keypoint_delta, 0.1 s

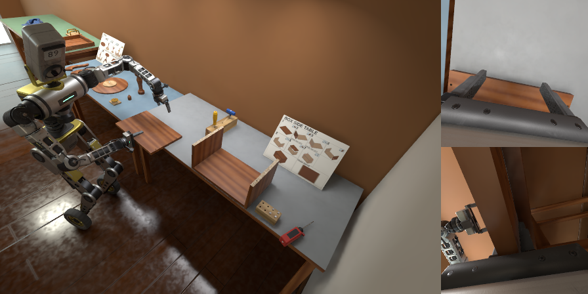R -452 1031 1239, 67 0 74, 0 100 0, 18. L -323 914 1415, 16 97 19, 75 0 -67, 108. Base. Camera 1780, 6 66 75, 100 -9 0

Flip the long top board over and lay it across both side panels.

R500477499500516500500480500 L500500500 B500500500
